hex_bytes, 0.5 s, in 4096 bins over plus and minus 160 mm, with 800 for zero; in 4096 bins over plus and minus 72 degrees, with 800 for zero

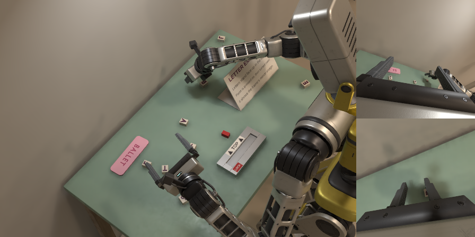R -71 1389 1229, -34 86 38, 74 0 67, 44. L -144 1145 734, -52 11 85, 75 -41 51, 110. Base. Camera 1445, -7 80 59, 100 9 0

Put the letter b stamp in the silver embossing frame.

7079AE7827FD6C17FF98D800800800800800800000800800800
